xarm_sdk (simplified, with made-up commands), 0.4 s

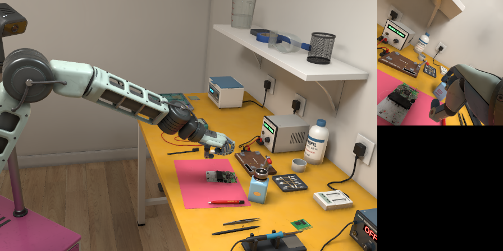R 746 518 117, 22 26 -94, 83 46 32, 28, tips 13 11 90, 13 67 92, 5 36 62, -8 34 55, -18 33 50. Camera 1145 -480 702, -42 81 -41, 87 49 6
arm.set_servo_cartesian([746.5, 518.2, 116.7, 161.1, -6.6, 121.0])
arm.set_gripper_position(298)
arm.move_thumb(12.5, 10.9, 90.4)
arm.move_index(13.0, 67.3, 91.6)
arm.move_middle(4.7, 36.2, 62.3)
arm.move_ring(-8.5, 34.0, 55.3)
arm.move_little(-17.9, 33.1, 49.9)

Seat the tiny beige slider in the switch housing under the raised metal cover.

finish()
